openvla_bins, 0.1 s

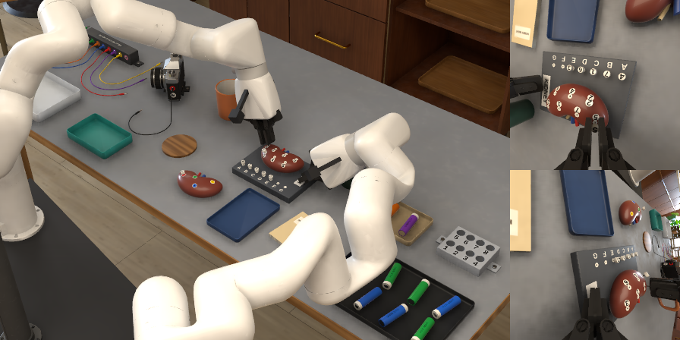R 127 14 1991, -66 38 65, -46 -88 5, 0. L 27 -89 2067, 22 91 36, -80 -5 60, 8. Camera 1332, -3 -77 -64

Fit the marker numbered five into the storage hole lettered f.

128 128 128 128 128 128 1 127 124 127 128 128 128 0
